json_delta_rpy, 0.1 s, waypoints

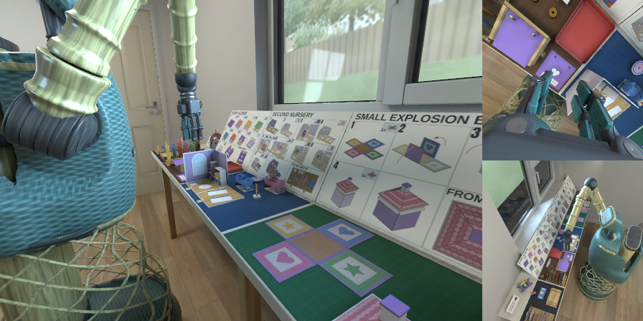R 422 118 182, 2 2 -100, 49 -87 0, 46. Camera 287 -842 304, 33 91 -24, 94 -35 -5

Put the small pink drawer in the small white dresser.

{"arm": {"position": {"x": -17.2, "y": 51.2, "z": 0.0}, "rotation": {"roll": 0.1, "pitch": 0.0, "yaw": 7.2}}}
